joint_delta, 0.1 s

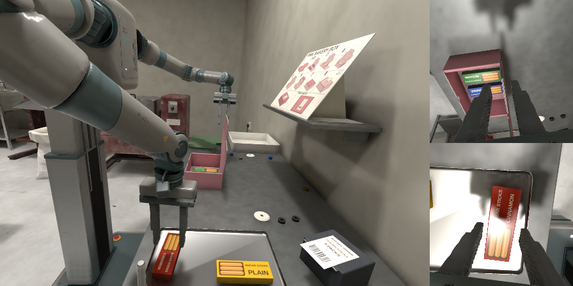R joints 53 77 -101 119 54 -55 -28, 349 -447 62, 0 0 -100, -99 13 0, 56. L joints 66 57 -77 108 94 -70 -48, 543 237 248, -4 -42 -91, 100 -6 -2, 30. Torso joints 879. Base. Camera 418 -889 461, 7 96 -28, 100 -6 6

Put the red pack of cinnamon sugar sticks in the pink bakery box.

R493469469464472528519500 L499500500499500501500500 B500500500
